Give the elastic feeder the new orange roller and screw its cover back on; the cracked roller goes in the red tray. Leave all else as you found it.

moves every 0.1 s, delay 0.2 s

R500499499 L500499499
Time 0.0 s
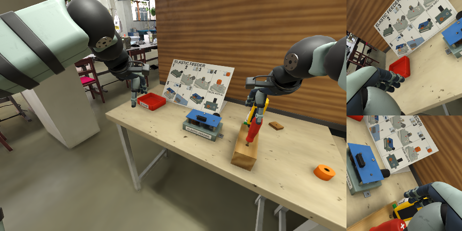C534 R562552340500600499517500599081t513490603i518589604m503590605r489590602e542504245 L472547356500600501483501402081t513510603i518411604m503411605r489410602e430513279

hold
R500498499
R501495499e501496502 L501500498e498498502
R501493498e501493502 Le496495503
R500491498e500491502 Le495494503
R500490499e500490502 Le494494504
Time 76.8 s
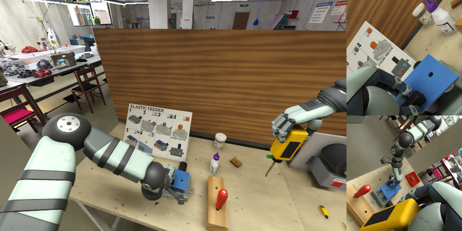C534 R580561320500600500401500513036t514510605i520557605m505558605r491558602e597519246 L497634334504599516473516405009t513473605i521453606m505451605r492464547e440547310

L500504500
L499504499
L499504498
L499503498
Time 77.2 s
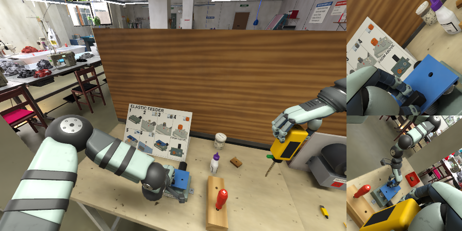C534 R580561320500600500401500513036t514510605i520557605m505558605r491558602e597519246 L498636335507599516478517404009t513473605i521453606m505451605r492464547e441548310

L499503499
L499504499
L499504499
hold
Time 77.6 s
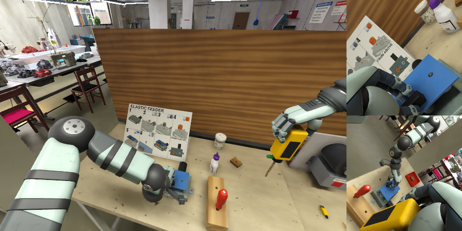C534 R580561320500600500401500513036t514510605i520557605m505558605r491558602e597519246 L498638335507599516478517404009t513473605i521453606m505451605r492464547e441550311

L499499499
hold
hold
Rt505546483m499486494
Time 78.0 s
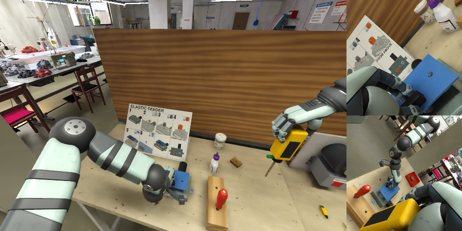C534 R580561320500600500401500513036t514510605i520557605m505558605r491558602e597519246 L498638335507599516477517404009t513473605i521453606m505451605r492464547e441550311

hold
hold
Lt501490497i498506498m500504498
Lt500496499i499502499m500502499
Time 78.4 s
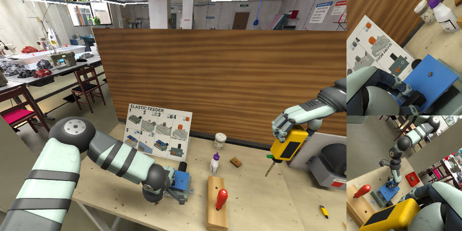C534 R580561320500600500401500513036t515510605i520557605m504558605r491558602e597519246 L498638335507599516478517404009t513473605i521453606m505451605r492464547e441550311

Lt500501500i500499500m500499500
hold
Lt500501500i500499500m500499500
Rt502546483m500486494 Lt500501500i500499500m500499500
L499499498t500503500i500497500m500497500
Lt500506500i500493500m500494500r500501502
Lt500507500i500490499m500493500r500501504
Lt500504500i500493499r500502505
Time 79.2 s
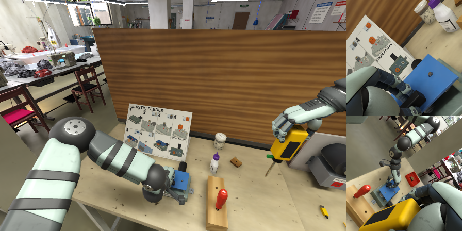C534 R580561320500600500401500513035t515509605i519557605m504558605r491557602e597519246 L498638335507599516478517404014t513476605i520450606m505449605r492464547e441550311

Lt500501500r500501505
Lt500499500r500501504
Lr500500503
Li499500500m501499500
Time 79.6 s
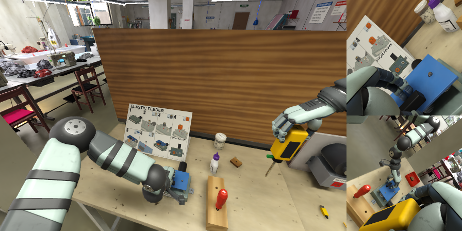C534 R580561320500600500401500513036t515509605i519557605m504558605r491557602e597519246 L498638335507599516478517404027t513481605i520441605m505442605r492466552e441550311

hold
hold
R491498500 L499492499
R481498502 L499483499500501499500
R469498504t501546483 L500473498501505498500
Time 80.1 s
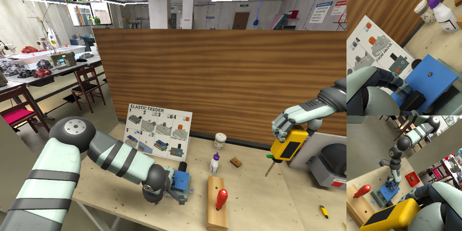C534 R579561320500600500401500513036t515509605i519557605m504558605r491557602e597519246 L498638335507599516478517404027t513480605i520441605m506441605r492466555e441550311

R459498505 L502469497502509497500t500501500i500499500m500499500
R450498507 L504472497503513495500t500504500i500495500m500495500
R447498508 L505479497504516494500t500508500i500492500m500492500
R450498508 L506482498504518493500t500511500i500490500m500490500
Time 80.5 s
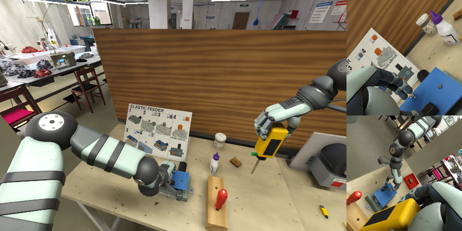C534 R566561322500600500401500513036t514509605i519557605m504558605r491558602e593517248 L499627335511598517469520407028t513481605i520441605m506441605r492466555e434544308

R457498507 L506483498504518493500t500512500i500489500m500489500
R469498504 L507483497505518494500t500512500i500489500m500489500e463521489
R480499502 L508482497505518494500i500491500m500491500
R492498499 L508482497505518494500i500495500
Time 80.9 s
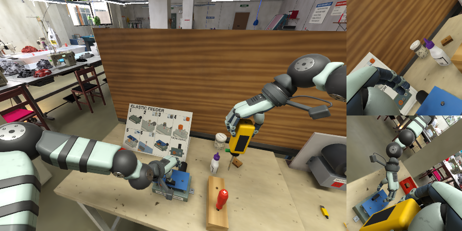C534 R547561326501600500401501513036t514509605i519557605m504558605r491558602e587515252 L503619334525595518450528418051t513492605i520429606m506429605r492466555e417548303

R498498499 L507482498505518494500
L507482498505518493500
L507483498505518493500
L507483498505517494500
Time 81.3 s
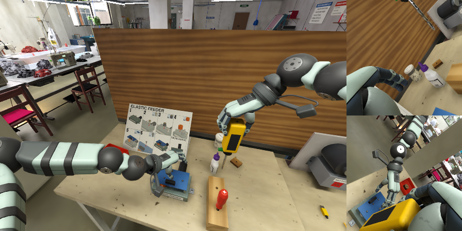C534 R543561326501600500401501513036t514509605i519557605m504558605r491558602e585515254 L506612333538591516433539436065t513499605i520422606m506422605r492466555e406555298

L508483498504517494500
L508483497504518494500
L508483497504518494500
L508482498505518493500
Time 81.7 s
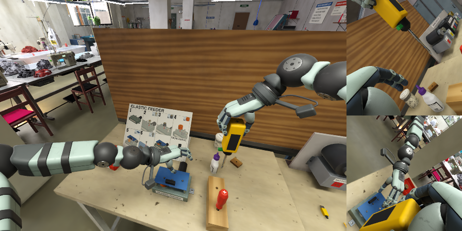C534 R543561327501600500401501513036t514509605i519557605m504558605r491558602e585515254 L510605333549586511424549458065t513499605i520422606m506422605r492466555e402558296

L508482498505518493500
L508483498504518494500
L508483498504517494500
L508483498504517494500
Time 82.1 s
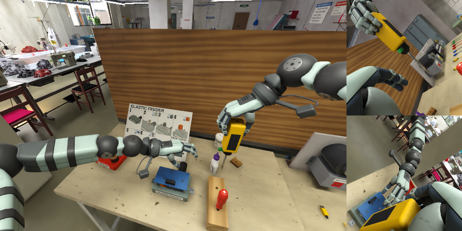C534 R543561326500600500401500513036t514509605i519557605m504558605r491558602e585515254 L513597332559581502421558483065t513499605i520422606m506422605r492466555e403558297

L507483498504517494500
L506486498504514495500
L505490498503510496500
L503494498501505498500
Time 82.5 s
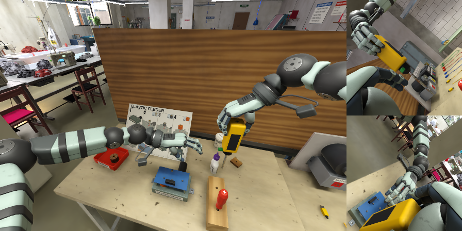C534 R543561326500600500401500513036t514509605i519557605m504558605r491558602e585515254 L516590331564576491424565506065t513499605i520422606m506422605r492466555e407558300

L501497498500502499500
hold
hold
hold
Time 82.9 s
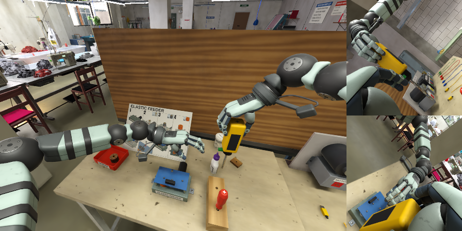C534 R543561326500600500401500513036t514509605i519557605m504558605r491558602e585515254 L517588331566574488427567512065t513499605i520422606m506422605r492466555e410559302

hold
R501499498 L501500498
R502499498
L501500498
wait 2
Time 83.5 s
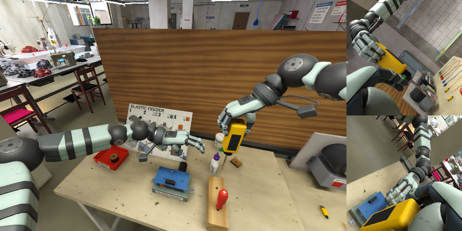C534 R544561326500600500401500513036t514509605i519557605m504558605r491558602e585515254 L518588331566574488427567512065t513499605i520422606m506422605r492466555e410559302

hold
L506498498501499500500e504503503
L513497496
L519497495500498500500
L521496495500498500500
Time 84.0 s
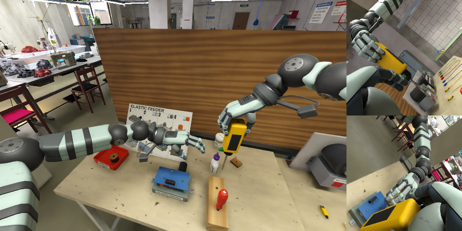C534 R544561326500600500401500513036t514509605i519557605m504558605r491558602e585515254 L519588331566574489427567512065t513499605i520422606m506422605r492466555e411559303

L518497495501498500500
L513498496
L511499497
L510499497
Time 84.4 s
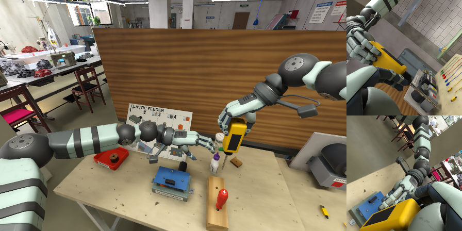C534 R544561326500600500401500513036t514509605i519557605m504558605r491558602e585515254 L526587329566574491426567510065t513499605i520422606m506422605r492466555e415558305

L510500498
L510500497
L507500497m499497500
Lm499499500
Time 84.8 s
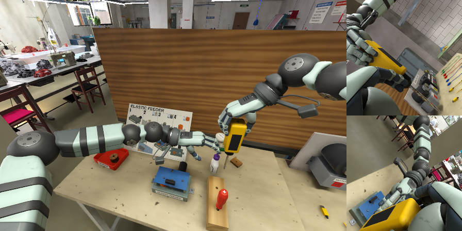C534 R544561326501600500401501513036t514509605i519557605m504558605r491558602e585515254 L531587329566574491426567510064t513499605i520422606m506424605r492466555e418558307

L500499498m500498500
Lm500497500
L499499498
L493499499m500496500
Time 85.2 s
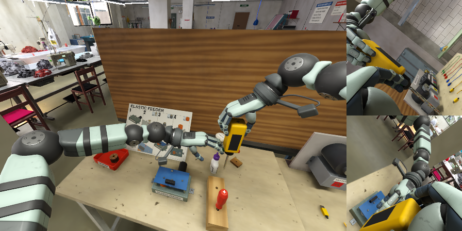C534 R544561326501600500401501513036t514509605i519557605m504558605r491558602e585514254 L533587329566574491426567510064t513499605i520422606m505424605r492466555e420558307

R498499499 L486500500
R493502501500500501500 L476501502m500498500
R485505505 L469502502499499501500m500501500
R474510511500501500500 L465508502499495504500
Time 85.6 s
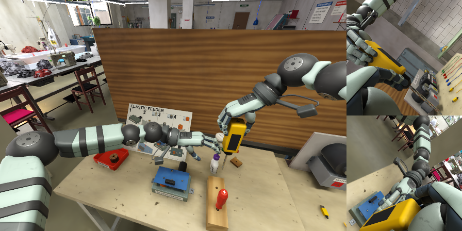C534 R543561326501600500401501513036t514509605i519557605m504558605r491558602e585514254 L529587329566574491426567510066t513499605i520422606m505420605r492466555e417558306

R466515515501503500500 L465515501498492507500e474502484
R459519518501503501500 L466520500498489509500
R456520520501503501500 L468524499498487510500
R454521521501503500500 L469526499498486511500
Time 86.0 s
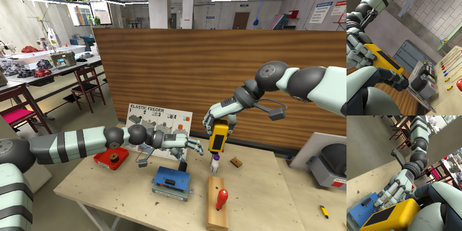C534 R532567332500600500401500515036t514509605i519557605m504558605r491558602e581516260 L515592330562578495422562502065t512499605i520422606m505421605r492466555e407558300

R454521520501503500500 L469526499497486511500
R454521520501503501500 L469525499497487511500
R457521519501503501500 L469525499498487511500
R466524516501503500500 L470526499498486512500
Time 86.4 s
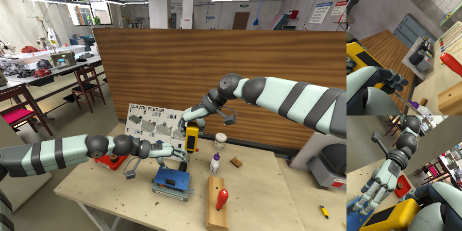C534 R513576341500600501402500519036t514509605i519557605m504558605r491558602e569520271 L501603331549587503415549483065t513499605i520422606m505421605r492466555e398558292

R476525511 L470525499497486512500
R489522505 L471525500497487511500
R497517500 L471525500498487511500
R501508498 L473523499498487511500
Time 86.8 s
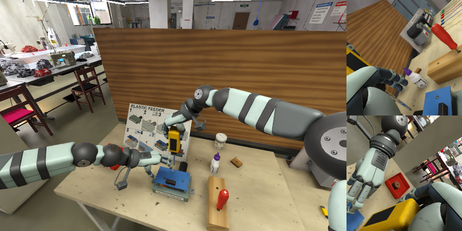C534 R499587348500600501403499522036t514510605i519557605m504558605r491558602e559527280 L487615332533594508413534464065t513499605i520422606m505421605r492466555e392559285

L475521499498488510500
L480517499498491507500
R501499498 L487511499499494505500
L494505499
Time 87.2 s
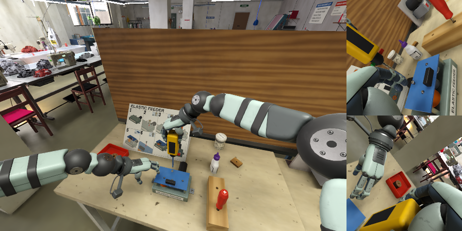C534 R499591348499600502403499522036t514509605i519557605m504558605r491558602e557529281 L475625332518598510417520448065t513499605i520422606m505421605r492466555e389561281

hold
hold
hold
hold
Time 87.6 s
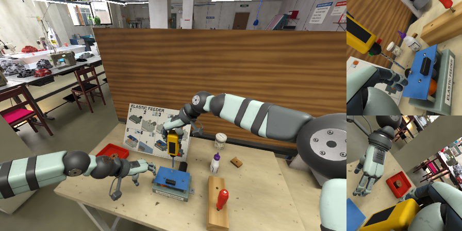C534 R499591348499600502403499522036t514509605i519557605m504558605r491558602e558529281 L472627332515598509418517445065t513499605i520422606m505421605r492466555e388562281

hold
R501498498
L502499499
R502497498
hold
R501498498
hold
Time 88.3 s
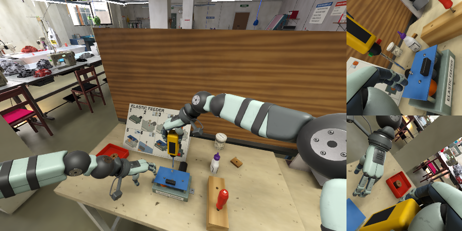C534 R499591348499600502403499522036t514509605i519557605m504558605r491558602e558529281 L473627332515598509418518445065t513499605i520422606m505421605r492466555e388561281

R500500496
R498503493
R498505493
R499505496500501500500
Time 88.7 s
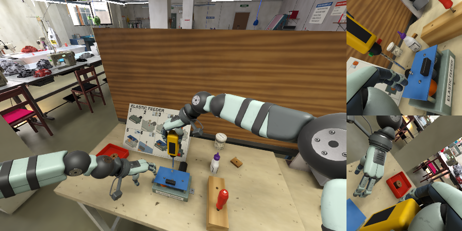C534 R499591348499600501403499522036t514509605i519557605m504558605r491558602e558529281 L473627332515598509418518445065t513499605i520422606m505421605r492466555e388561281

R501505498
R501506499
R501506498
R501505498
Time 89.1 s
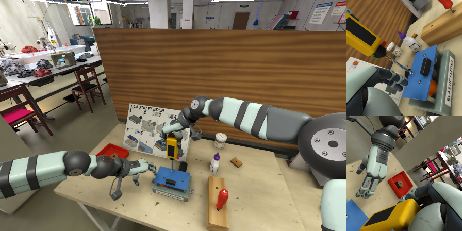C534 R498594347499600501403499523036t514509605i519557605m504558605r491558602e558528281 L473627333515598509418518445065t513499605i520422606m505421605r492466555e388561281

R501506498
R501507498
R501507499
R501508499
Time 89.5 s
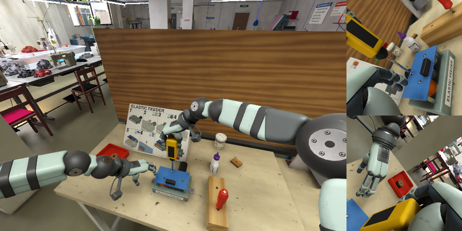C534 R498595347499600502403499523035t514509605i519557605m504558604r491558602e557529282 L473627333515598510418518445065t513499605i520422606m505421605r492466555e388561282

R502508499499501500500 L501499500
R502507499
hold
hold
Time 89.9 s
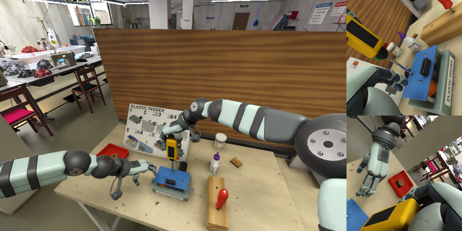C534 R498595347499600502403499524035t514509605i519557605m504558604r491558602e557529282 L473627333515598510418518445065t513499605i520422606m505421605r492466555e388561282

R501508498
hold
hold
R502508499
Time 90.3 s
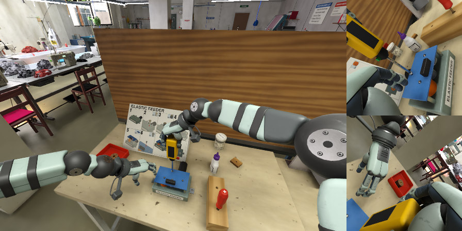C534 R498596347499600502403499524035t514509605i519557605m504558604r491558602e557529282 L473627333515598510418518445065t513499605i520422606m505421605r492466555e388561282

hold
R502508498499501500500
hold
hold
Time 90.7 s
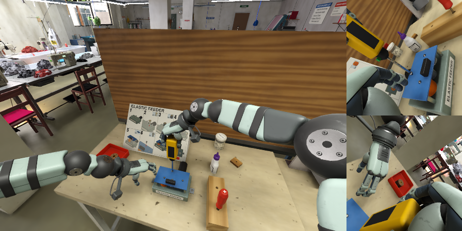C534 R498596347499600502403499524035t514509605i519557605m504558604r491558602e557529282 L473627333515598510418518445065t513499605i520422606m505421605r492466555e388561282

hold
hold
hold
R502508499
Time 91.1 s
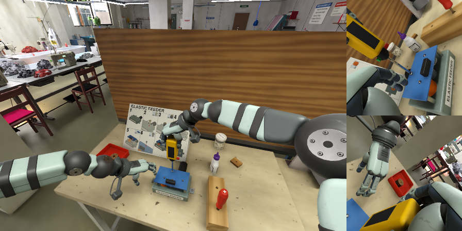C534 R498596347500600502403499525035t514509605i519557605m504558604r491558602e557529282 L473627333515598510418518445065t513499605i520422606m505421605r492466555e388561282

R502508499500501500500
hold
hold
hold
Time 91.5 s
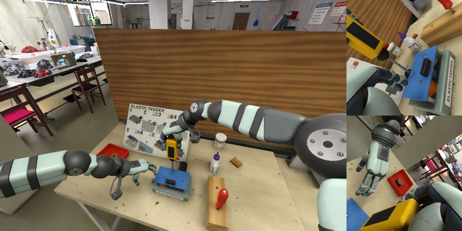C534 R498596348500600503403499525035t514509605i519557605m504558604r491558602e557529282 L473627333515598510418518445065t513499605i520422606m505421605r492466555e388561282

hold
R501508498
hold
R502507498499501500500
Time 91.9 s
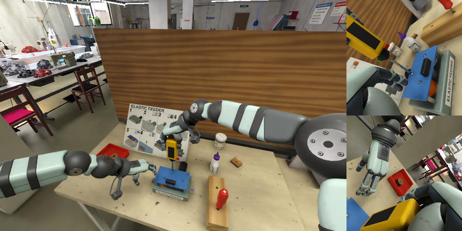C534 R498596347500600503403499525035t514509605i519557605m504558604r491558602e557529282 L473627333515598510418518445065t513499605i520422606m505421605r492466555e388561282

R502507499
R502508499m500487495r501495499
hold
hold
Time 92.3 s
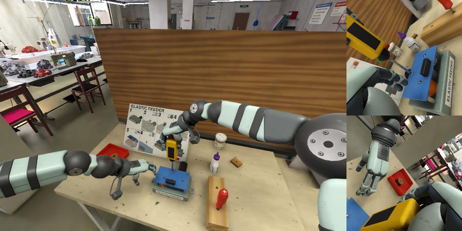C534 R498597347500600502404499526035t514509605i519557605m504558604r491558602e557529282 L473627333515598510418518445065t513499605i520422606m505421605r492466555e388561282

hold
hold
Rt510546483r500493498
R502508500t513546483r499493498
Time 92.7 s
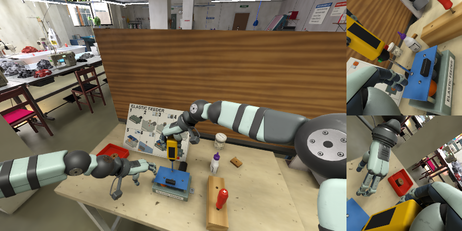C534 R498597347500600502403499525035t507509604i520556605m505559605r492561602e557529282 L473627333515598510418518445065t513499605i520422606m505421605r492466555e388561282

R502508500499502500500t516546483i497478491
Rt519547483r499492498
R501499500500500500500
Rt522547482i492478490
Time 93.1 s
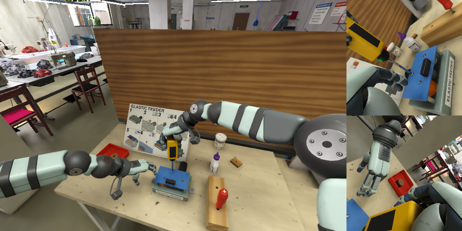C534 R497597347499600502403498525034t501510603i523553604m506559605r492564602e557529283 L473627333515598510418518445065t513499605i520422606m505421605r492466555e388561282

Rt522547482i491478489
hold
Rt523547482i496479491
hold
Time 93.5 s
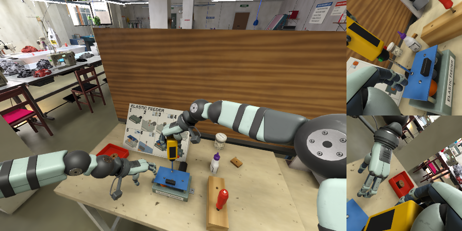C534 R497597347499600502403499522035t503509603i519554605m506559605r491563602e557529282 L473627333515598509418518445065t513499605i520422606m505421605r492466555e388561281

R501498499501498500500t523548481i499480492r500492498
R502496500501492500500i502482493
R502494500501489500500
R501493499501489500500
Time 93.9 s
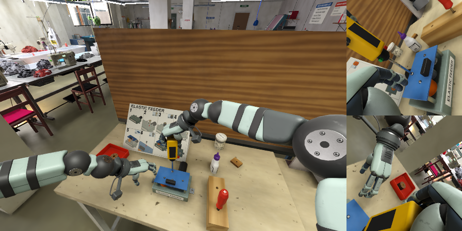C534 R498596347499600502402499517036t506509604i514556605m504559605r490562602e557530282 L473627333515598510418518445065t513499605i520422606m505421605r492466555e388561281

R500492498501488500500t516547481i501479492m500485494
R500492497501488501500
R500491497501487501500
R500491497501487500500
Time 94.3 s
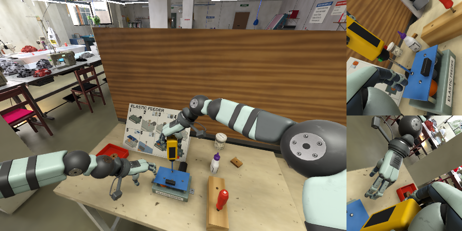C534 R498596346499600501400499497036t514510605i515558605m505559605r491560602e556534285 L473627332515598509418517445065t513499605i520422606m505421605r492466555e388561280

R500491497501487500500t501544482i502475490m499486495r499496500
R500491496501487501500
R501491496501491501500
Rr500496499
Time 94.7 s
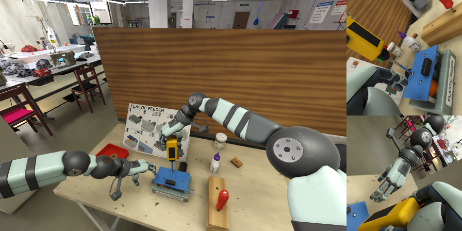C534 R497595346499600501403499476034t520512605i513559605m503558605r490557601e554540288 L473627332515598509418517445065t513499605i520422606m505421605r492466555e388561280

R502502498
hold
hold
hold
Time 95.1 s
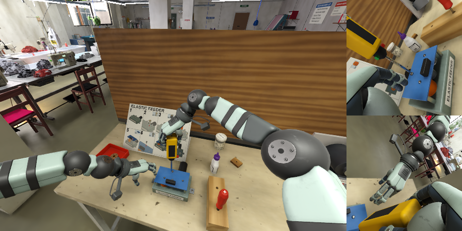C534 R498594347498600502404498471034t520512604i512560605m502558605r490556601e554543290 L473627332515598510418518445065t513499605i520422606m505421605r492466555e388561281

hold
R501499497500499500500
R501499497
Rt497542483i505473490
